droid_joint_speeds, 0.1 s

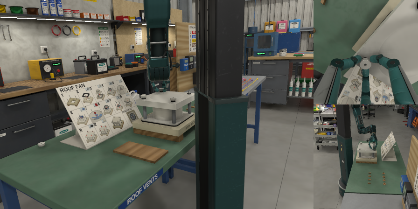R joints 94 19 99 -16 -82 -157, 16 -453 990, 1 0 -100, 51 86 1, 27, tips 0 -21 153, 18 11 153, -20 12 153. Torso joints 805. Base. Camera 190 777 1233, -11 -96 -26, -99 13 -6

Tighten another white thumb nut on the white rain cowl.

[-0.22, 0.29, -0.46, -0.99, -0.71, 1.62, 0.92, 0.000, 0.070, -0.030, -0.041, -0.020, -0.035, 0.075, -0.045, -0.033, 0.000, 0.000, 0.000, 0.00]
